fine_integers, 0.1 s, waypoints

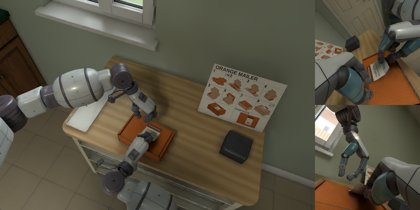R 627 -15 932, 77 -13 -63, 57 -31 76, 0, tips 22 55 150, 25 69 153, 9 56 78. L 714 42 948, 0 7 -100, -3 100 7, 15, tips 21 -40 154, 30 -75 154, 6 -75 154. Base. Camera 224 -156 1823, 55 15 -82, 34 -94 6
62676,-1500,93174,19849,13505,8302,0,2169,5537,15036,2464,6898,15313,863,5586,7808,71412,4240,94804,-412,31357,1141,1496,2101,-3986,15351,2964,-7520,15436,589,-7525,15416,0,0,0

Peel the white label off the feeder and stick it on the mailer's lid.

62723,-1509,93268,19853,13507,8303,13,2930,7413,14225,3009,4406,14126,863,5545,7853,70714,1607,93606,-417,31325,1117,1509,2091,-3931,15326,2962,-7523,15434,590,-7528,15413,35,-23,1
